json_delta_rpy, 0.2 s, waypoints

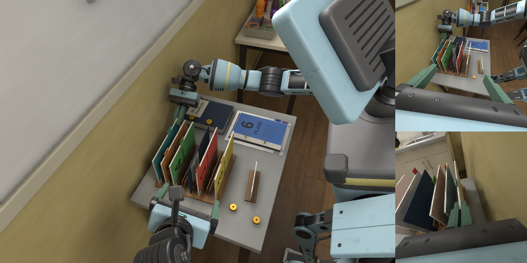R 653 -114 146, 0 87 -50, 100 0 -1, 3. L 437 249 333, 16 -83 -54, -98 -6 -20, 110. Base. Camera 282 510 900, 28 -60 -75, -93 -36 -6

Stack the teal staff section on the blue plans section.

{"right": {"position": {"x": -0.3, "y": -5.2, "z": 19.0}, "rotation": {"roll": 0.2, "pitch": -0.1, "yaw": 0.0}, "grip": 0.00}, "base": {"forward": -0.1, "left": 0.2, "turn_left": 0.0}}
